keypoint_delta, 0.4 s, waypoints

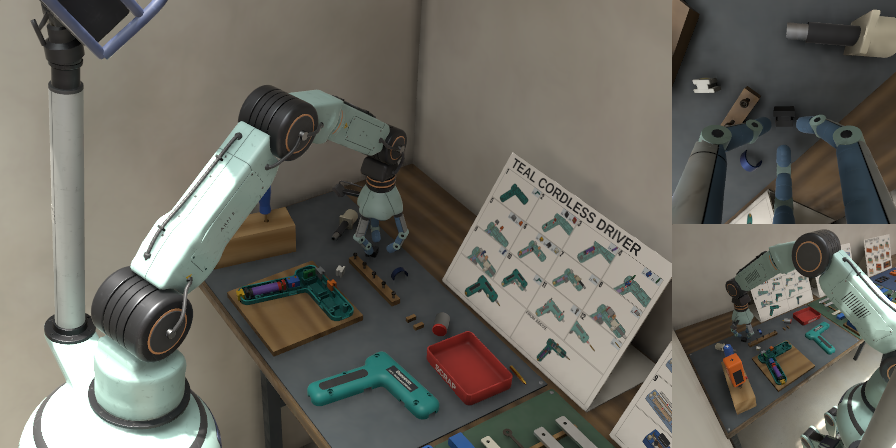R 89 1231 1593, 0 100 1, 77 0 63, 34, tips 0 -25 146, 22 12 147, -22 12 147. Base. Camera 1263, 0 59 80, 100 0 0

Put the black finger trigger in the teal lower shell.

R498514501497499496504499502t500500500i500500500m500500500 B500500500
